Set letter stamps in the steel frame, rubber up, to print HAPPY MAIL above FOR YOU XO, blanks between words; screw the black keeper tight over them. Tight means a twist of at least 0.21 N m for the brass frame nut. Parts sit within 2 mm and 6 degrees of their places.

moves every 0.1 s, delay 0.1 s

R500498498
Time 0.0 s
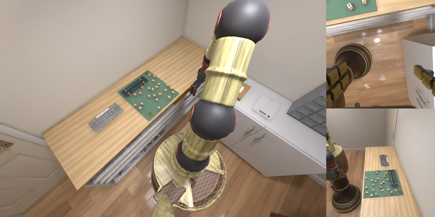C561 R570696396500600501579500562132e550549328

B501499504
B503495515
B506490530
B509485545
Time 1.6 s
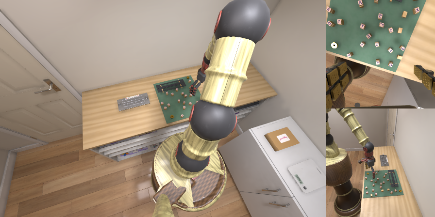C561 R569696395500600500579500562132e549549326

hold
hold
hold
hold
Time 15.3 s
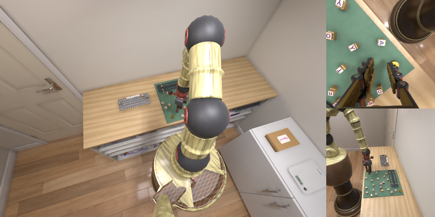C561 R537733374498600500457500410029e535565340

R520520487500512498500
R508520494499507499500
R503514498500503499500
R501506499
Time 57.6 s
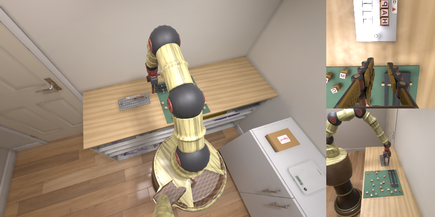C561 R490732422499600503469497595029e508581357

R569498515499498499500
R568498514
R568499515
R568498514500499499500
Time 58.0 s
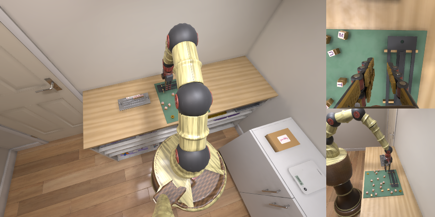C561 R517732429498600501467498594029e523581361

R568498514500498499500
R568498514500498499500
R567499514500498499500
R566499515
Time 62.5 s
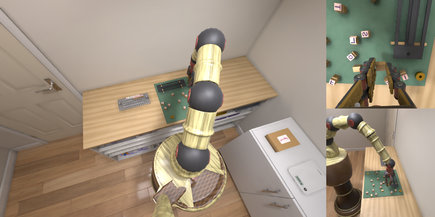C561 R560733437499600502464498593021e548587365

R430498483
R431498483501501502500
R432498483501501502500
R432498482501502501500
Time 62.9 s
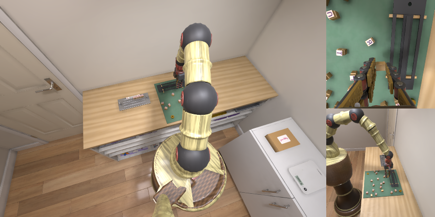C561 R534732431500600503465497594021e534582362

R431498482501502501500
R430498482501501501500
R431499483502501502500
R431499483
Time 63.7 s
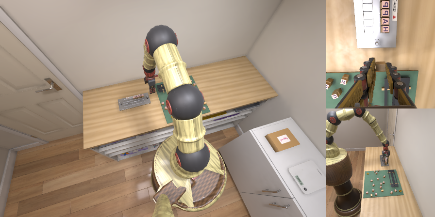C561 R479732419499600506469494595021e503580354

R432498484502501501500
R439501485501501501500
R448504487501501502500
R461507490501501502500
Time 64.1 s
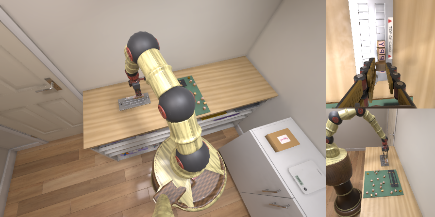C561 R452732413499600509471491595021e488582349

R474511493
R487511496
R496509499
R500504500
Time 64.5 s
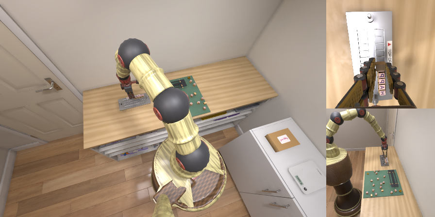C561 R440737410498600509472490595021e481587348

hold
hold
hold
hold
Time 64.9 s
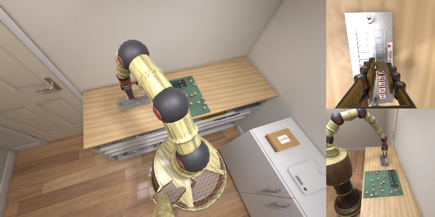C561 R439738410497600510472490595021e481588349

hold
R502499501
hold
hold
R502498500
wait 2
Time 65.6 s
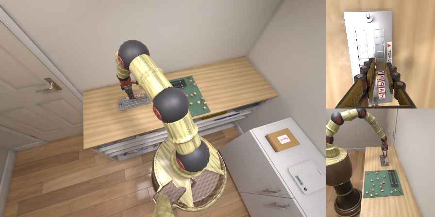C561 R440738410497600510472490595021e481588349

hold
R501500499
R501501499500501500500
R501503499
R501503500
R501504500
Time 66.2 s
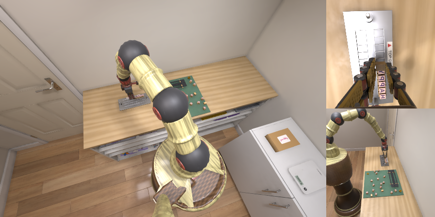C561 R440739410498600509472490596021e480589349

R501504500
R501505500
R501505499
R501504499
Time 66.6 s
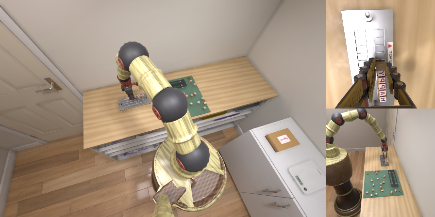C561 R440742410498600509472490596021e480591350

R502504499
R502505499
R502505499
R501503500498500500500
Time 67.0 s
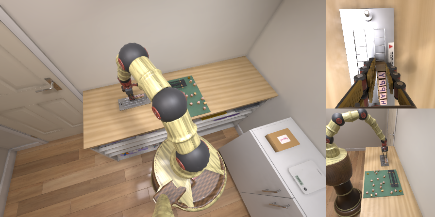C561 R440744410498600509472490596021e480592351

R501502500496500499500
R501501500496500499500
R501501500497500499500
R501500500498500500500
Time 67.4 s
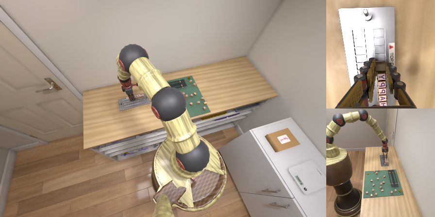C561 R440746411499600506472494596021e479595352

R501499500498500500510
R501499500499500500507
hold
hold
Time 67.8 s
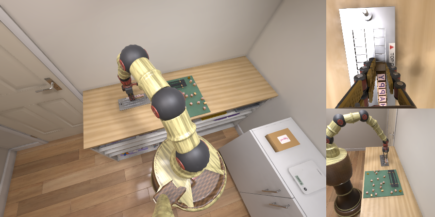C561 R440746411499600503472497596021e479596353

R501499499
hold
hold
hold
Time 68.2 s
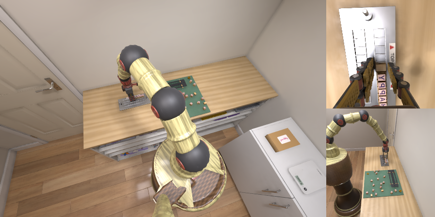C561 R440746411499600503472497596032e479596353

hold
hold
hold
R501487500
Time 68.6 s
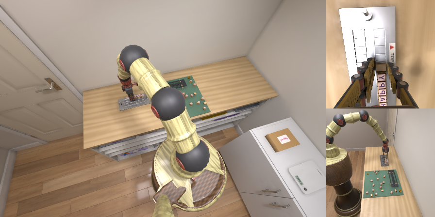C561 R440746411499600503472497596029e479596353

R504476499500501500500
R516464499500506500500
R533463497500512500500
R553472497500518500500
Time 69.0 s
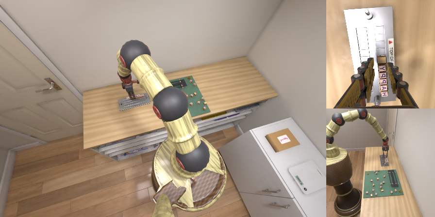C561 R444737410499600503477497597029e482590351

R568486495499521500500
R576497494499524500500
R576499495499526500500
R576499495499528499500
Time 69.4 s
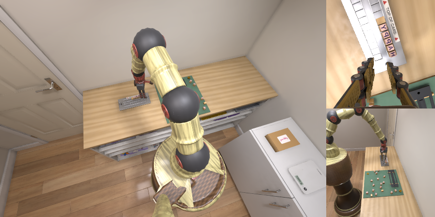C561 R469732409499600503507497600029e495579350

R575499494499529499500
R575499494499530499500
R575499494500531499500
R576498494500532499500
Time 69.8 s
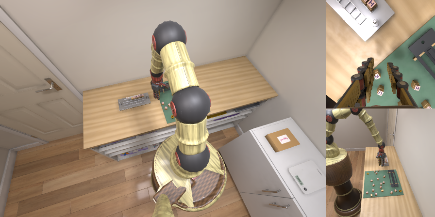C561 R499732407500600502545498589029e511574351

R576499493499532499500
R575499494499532499500
R575499494500532499500
R575498494500531499500
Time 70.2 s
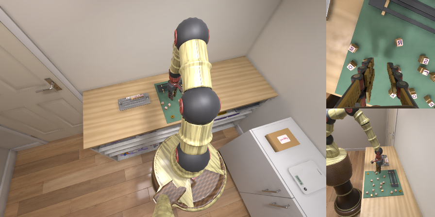C561 R528732405500600501579500561029e528572352

R575498494500530499500
R574499494500529499500
R573500494500528499500
R569502495500526499500
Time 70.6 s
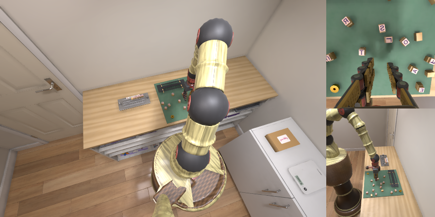C561 R558732402500600501597500524029e546572351

R560506495500524499500
R542514496499522499500
R524520498500519499500
R510519499500512499500
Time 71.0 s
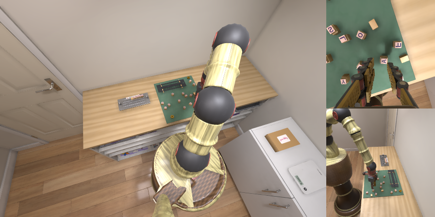C561 R579737401499600500600501492029e560576350

R503513500
R500506499
hold
hold
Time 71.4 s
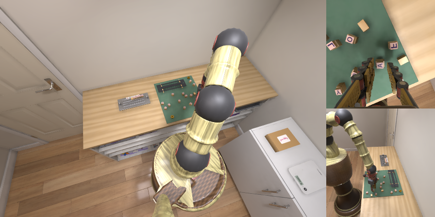C561 R580742401500600500599500485029e563581353

hold
hold
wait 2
R498498498
hold
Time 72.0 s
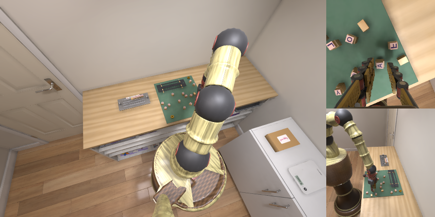C561 R580742401500600500599500485029e563581353

hold
hold
R500500499
R500502499
R499505499
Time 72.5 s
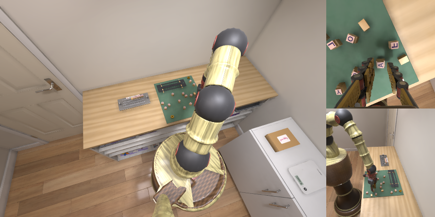C561 R580742401500600500599500485029e563581353

R499507499
R500508499
R500507499500500500489
R500505498
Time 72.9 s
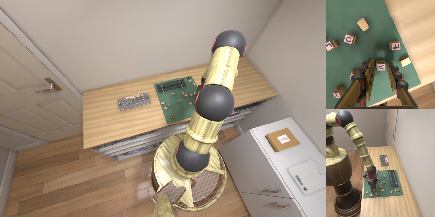C561 R580745401500600500599500485029e563583354

R500503498
hold
hold
hold
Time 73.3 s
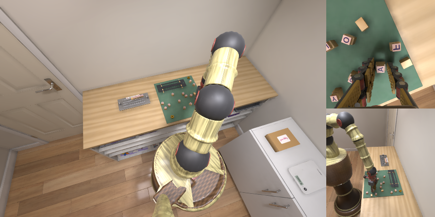C561 R580747401500600500599500485025e563585355

hold
hold
R499498499500500500495
hold
hold
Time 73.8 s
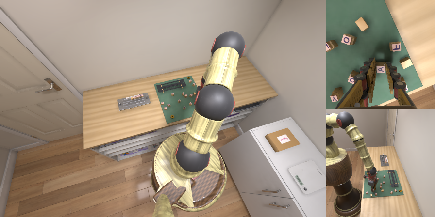C561 R580747401500600500599500485021e563585355

hold
R500488498
R498477498
R489464499501503500500
R475461500500506500500
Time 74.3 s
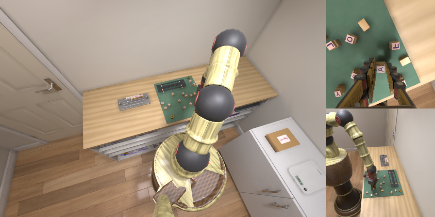C561 R579742400500600500599500484021e562582353

R455470501500509499500
R438485502499510499500
R429496503499512499500
R428498503499513500500
